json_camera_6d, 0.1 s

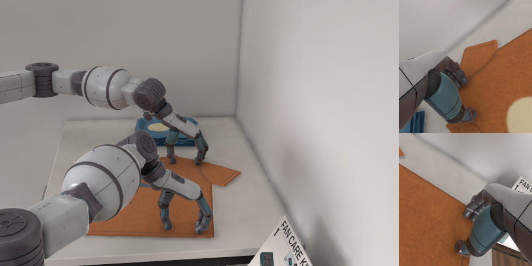R -43 241 1370, 0 92 39, 100 0 0, 60, tips 21 18 153, 30 98 154, 6 98 154. L -48 89 1734, -1 92 39, -100 -1 -1, 60, tips 21 -18 154, 30 -98 154, 6 -98 154. Base. Camera 775, 3 -92 -39
{"right": {"position": [-0.043, 0.241, 1.370], "rotation": [0.001, -0.388, 0.922, 1.000, 0.004, 0.001], "gripper": 0.060, "thumb": [0.021, 0.018, 0.153], "index": [0.030, 0.098, 0.154], "middle": [0.006, 0.098, 0.154]}, "left": {"position": [-0.048, 0.089, 1.734], "rotation": [0.002, 0.392, -0.920, -1.000, -0.011, -0.007], "gripper": 0.060, "thumb": [0.021, -0.018, 0.154], "index": [0.030, -0.098, 0.154], "middle": [0.006, -0.098, 0.154]}, "base": [0.000, 0.000, 0.000]}

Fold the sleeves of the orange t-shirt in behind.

{"right": {"position": [-0.044, 0.243, 1.372], "rotation": [0.000, -0.386, 0.922, 1.000, -0.001, -0.001], "gripper": 0.050, "thumb": [0.022, 0.028, 0.152], "index": [0.030, 0.092, 0.154], "middle": [0.006, 0.095, 0.154]}, "left": {"position": [-0.049, 0.092, 1.734], "rotation": [0.002, 0.392, -0.920, -1.000, -0.006, -0.005], "gripper": 0.050, "thumb": [0.022, -0.028, 0.152], "index": [0.030, -0.092, 0.154], "middle": [0.006, -0.096, 0.154]}, "base": [0.000, 0.000, 0.000]}
